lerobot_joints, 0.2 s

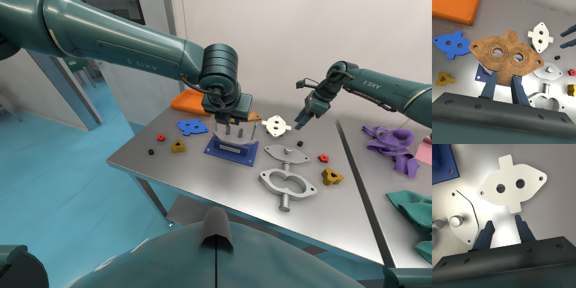R joints 93 44 -97 56 -73 80 -59, 601 -343 74, 8 23 -97, 94 -35 -1, 46. L joints 121 13 -109 107 -98 61 78, 472 -46 181, 53 -20 -82, -36 -93 0, 29. Torso joints 364. Base. Head 0 45. Camera 111 0 435, 71 0 -70, 0 -100 0
{"right_j1.pos": 93.2, "right_j2.pos": 44.1, "right_j3.pos": -97.4, "right_j4.pos": 55.7, "right_j5.pos": -72.9, "right_j6.pos": 80.0, "right_j7.pos": -59.4, "right_grip.pos": 42, "left_j1.pos": 121.4, "left_j2.pos": 13.3, "left_j3.pos": -108.6, "left_j4.pos": 106.8, "left_j5.pos": -98.3, "left_j6.pos": 60.8, "left_j7.pos": 77.9, "left_grip.pos": 27, "t1.pos": 364.4, "forward.pos": 0.0, "left.pos": 0.0, "turn_left.pos": 0.0, "pan.pos": 0.0, "tilt.pos": 44.7}

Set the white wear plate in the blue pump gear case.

{"right_j1.pos": 90.7, "right_j2.pos": 37.4, "right_j3.pos": -95.5, "right_j4.pos": 42.7, "right_j5.pos": -70.8, "right_j6.pos": 80.2, "right_j7.pos": -65.9, "right_grip.pos": 42, "left_j1.pos": 121.5, "left_j2.pos": 13.3, "left_j3.pos": -108.6, "left_j4.pos": 107.0, "left_j5.pos": -98.5, "left_j6.pos": 60.8, "left_j7.pos": 78.2, "left_grip.pos": 0, "t1.pos": 364.4, "forward.pos": 0.0, "left.pos": 0.0, "turn_left.pos": 0.0, "pan.pos": 0.0, "tilt.pos": 44.7}
